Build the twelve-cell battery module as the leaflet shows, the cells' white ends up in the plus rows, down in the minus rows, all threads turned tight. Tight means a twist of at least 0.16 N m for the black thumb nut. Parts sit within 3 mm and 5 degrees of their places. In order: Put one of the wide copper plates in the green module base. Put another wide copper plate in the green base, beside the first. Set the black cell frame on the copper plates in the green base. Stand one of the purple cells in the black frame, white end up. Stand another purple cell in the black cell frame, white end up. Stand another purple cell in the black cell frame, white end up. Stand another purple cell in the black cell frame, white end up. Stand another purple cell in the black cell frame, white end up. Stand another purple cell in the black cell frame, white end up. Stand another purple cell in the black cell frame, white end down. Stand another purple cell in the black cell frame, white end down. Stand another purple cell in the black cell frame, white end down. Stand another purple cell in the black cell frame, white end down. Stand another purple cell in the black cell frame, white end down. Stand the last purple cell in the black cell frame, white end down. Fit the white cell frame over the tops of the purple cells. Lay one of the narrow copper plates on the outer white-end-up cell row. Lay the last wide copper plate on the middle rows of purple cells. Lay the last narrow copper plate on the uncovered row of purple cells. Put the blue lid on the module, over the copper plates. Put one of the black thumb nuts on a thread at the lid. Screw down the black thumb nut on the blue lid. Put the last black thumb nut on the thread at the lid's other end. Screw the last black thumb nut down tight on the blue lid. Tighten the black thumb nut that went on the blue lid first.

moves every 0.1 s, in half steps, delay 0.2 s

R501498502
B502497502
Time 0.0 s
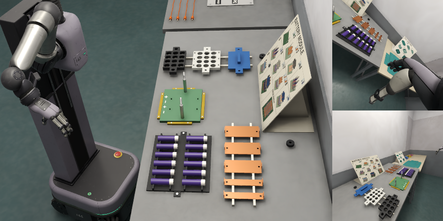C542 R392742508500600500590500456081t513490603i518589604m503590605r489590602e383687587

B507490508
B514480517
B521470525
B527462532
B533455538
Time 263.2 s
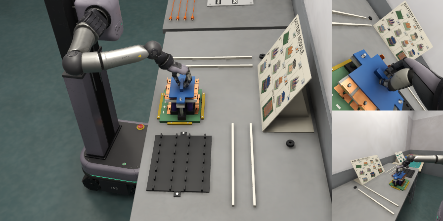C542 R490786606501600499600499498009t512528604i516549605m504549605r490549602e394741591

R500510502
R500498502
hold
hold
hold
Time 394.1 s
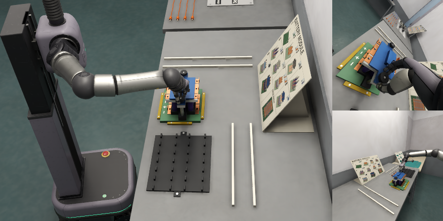C542 R488787584500600500534500594033t513517604i520562606m505562606r492534555e411734547

R498500501
hold
R498500501498500501500
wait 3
Rt500505500i500494500m500494500
R498498501
Ri500494500m500494500
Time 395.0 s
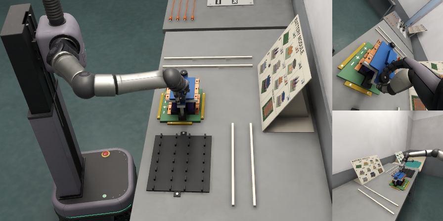C542 R488787584500600499534501594031t513518604i520561606m505561606r492534555e411734547

Rt500504500i500496499m500499499
Rt500499500i500498499m500498499
Rt501509498i499494499m500494498r500500499
Rt501517495i498490497m500489496r500500497
Rt502522492i498487496m499487495
Rt502522492i498487496m499487495
Rr500500498
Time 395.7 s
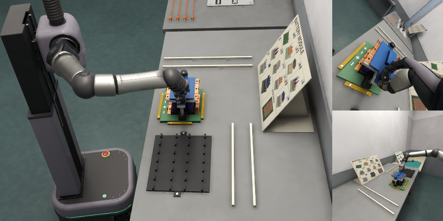C542 R488787584500600499534501594022t513523604i520556605m506558605r492534553e411734547

R498498501500504500500r500500498
R498498501500512500500r500500498
R498498501500518500500
R500498500500522500500t501514496i499491498m500490497r500500498
R500498500499522498500
R500498500499524498500t501516495i499490497m500489496r500501498
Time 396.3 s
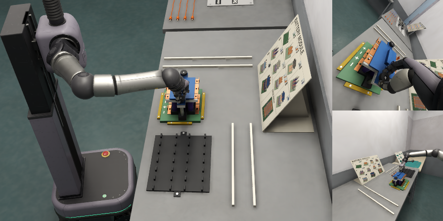C542 R488787584500600500540501591021t513523604i520556605m505558605r492534550e410734546

R498498501499524498500t501519494i498488496m500488495
R499498498500524500500t502521493i498488496m499487495
R499498498500524500500r500501499
R499498498500524500500
R499498498500524500500
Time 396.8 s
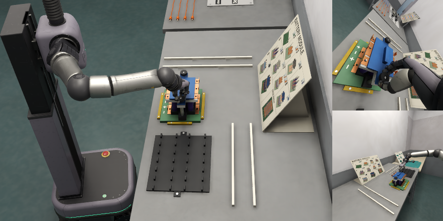C542 R488787584500600499556501583021t512523604i520556605m505558606r492535548e406734545

R499498498500524500500e485510492
R499498498500520500500
hold
hold
hold
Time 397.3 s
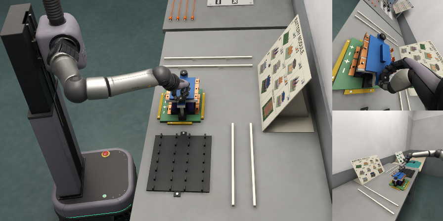C542 R488787584500600500569501573021t513523604i520556605m505558606r492536547e404735543

hold
R498498501
hold
hold
hold
R498498501
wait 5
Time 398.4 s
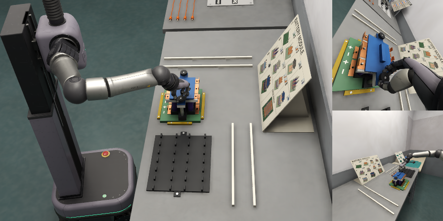C542 R488787584500600500569501572021t513523604i520556605m505557606r492536547e404735543

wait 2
R500498500500496500500t501517494i499490497m500490496
R499498498500492500500t500507498i499496499m500496499
R499498498500482500500t500499500i500501500m500501500
R499498498499468498500t500498500i500502500m500502500
R499498498500444500500t500497500i500503500m500503500
R498498501500420500500t499496500i500503500m500504500
R498498501500406500500t500496500i499503499r500499503
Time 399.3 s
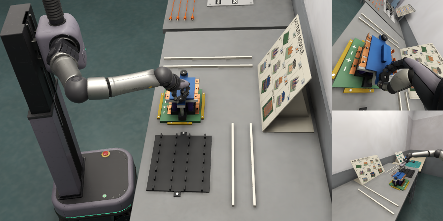C542 R488787584500600499556501583027t513521604i520560606m505560606r492536547e406735545

R500498503500400500500m500502499r500498505
R500498503500398500500i500501500m501499499r500498506
R500498506500400500500r500499505
R500498506500416500500
R498498504500434500500r500500502
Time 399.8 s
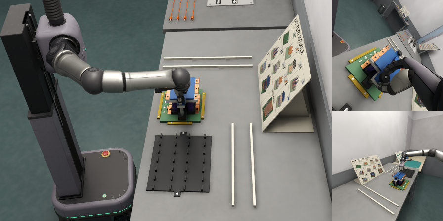C542 R488787583500600499487501599033t513517604i520563605m505562605r492534553e422733554

R498498501498462501500
R498498501498482501500
hold
hold
R498498501500500500500
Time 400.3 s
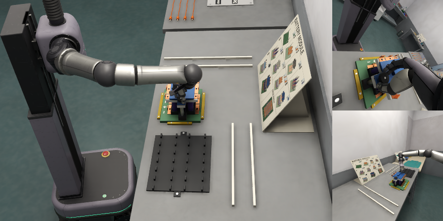C542 R488787584500600499458501591033t513517604i520562605m506562605r492534555e429733561

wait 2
Rt500503500i500495500m500496500
R498498501502504499500t500504500
R497498500502508499500i500494500m500495500
R497498500502518499500t500503500i500494500m500495500
R497498500502532499500t500498500i500494500m499500500
R498498501500550500500t500505499i499497499m500497499e460504463
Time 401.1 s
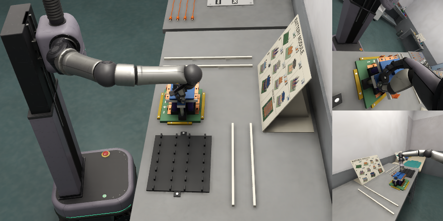C542 R488787584500600500460500592025t513520604i520557606m506558605r492534555e427733560

R500498500500566500500t501512497i499495498m500494498r500500498
R500498500500576500500t501518495i498492497m500491497
R500498500500580500500t502515496r500500497
R500498500502582499500t501515496i498490497m499489496
R500498500502582499500r500500498
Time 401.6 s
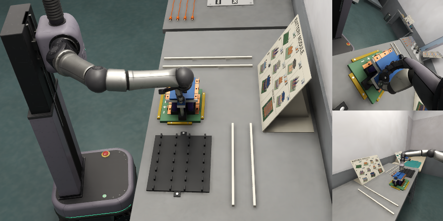C542 R488787584500600500501500600021t513523604i520556605m506558605r492534553e417733551

R502498499502582499500r500500498
R502498499500582500500r500500498
R502498499500582500500
R502498499499582498500r500500498e455516478
R500498497500582497500
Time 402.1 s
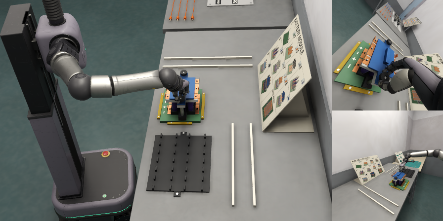C542 R488787584500600500557500582021t513523604i520556605m505558605r492534550e405734544

R500498497500582497500
R500498497502582499500r500501499
R500498497500582500500
R499498496500582500500
R499498496499582498500
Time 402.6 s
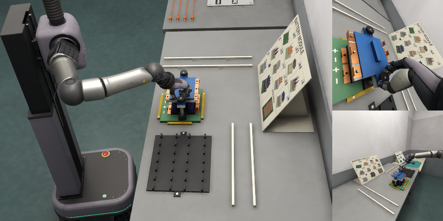C542 R488787584500600501593500536021t514523604i520556605m505558605r492534548e400736542

R499498496499582498500r500501499
R499498496499582498500
R500498494500582500500
R499498493500580500500
R497498500500494500500t508515496r500501500
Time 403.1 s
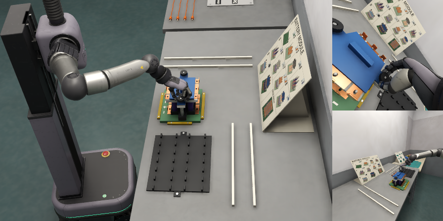C542 R488787585501600501597499477021t509523604i521555605m506558605r492535547e406729545

Rt511516496i498492498
hold
hold
Rt508516495i497490497
Rt507514496i497491497m499491497
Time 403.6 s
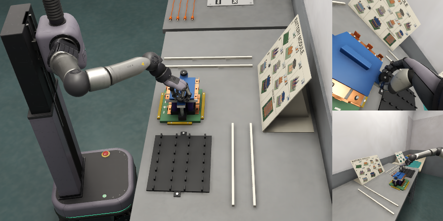C542 R488787584501600502597499475021t510523604i521556606m505558605r492536547e405729545

R497498500500500500500t503506499i499496499m500496499
R497498500500496500500t500499500i501501500m500501500
R497498500499484498500t500498500i501502500m500502500
R497500500499472498500t500497500i500503500m500503500
R497500500499444498500t500496500i500504500m500503500
